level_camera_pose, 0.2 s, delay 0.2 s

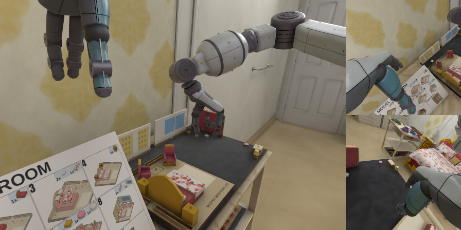R 147 333 773, -4 100 2, 99 4 -11, 30, tips 21 23 153, 22 93 155, 9 54 93. L -133 59 325, 0 100 1, 65 0 -76, 119, tips 22 14 152, 30 -130 154, 6 -130 154. Base. Camera 1287, 2 34 94, 100 -5 0
R537583443496600502599504489030t500500500i500500500m500500500 L467515331500600501565500424119t500500500i500500500m500500500 B500500500

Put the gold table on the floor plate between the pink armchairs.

R561586452493600503596508472031 L467515332500600500565500424119
